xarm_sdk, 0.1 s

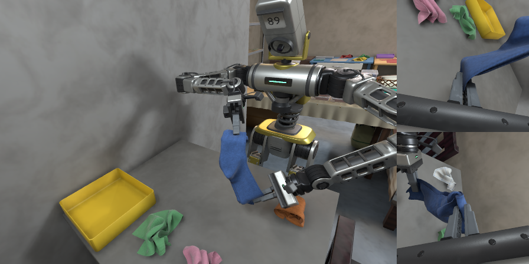R 454 17 330, 72 48 -51, 50 15 85, 8. L 471 109 104, 46 -72 -52, -52 -69 50, 4. Base. Camera 943 330 637, -63 -63 -45, -68 73 -8
right.set_servo_cartesian([454.3, 16.8, 330.1, 120.7, -7.5, 119.4])
right.set_gripper_position(58)
left.set_servo_cartesian([471.4, 109.5, 104.4, 136.3, -43.9, -3.4])
left.set_gripper_position(31)
base.move(0.0, 0.0, 0.0)

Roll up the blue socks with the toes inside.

right.set_servo_cartesian([439.4, 7.3, 321.4, 124.2, -10.0, 116.0])
right.set_gripper_position(48)
left.set_servo_cartesian([470.8, 109.4, 104.3, 128.6, -33.5, 8.5])
left.set_gripper_position(33)
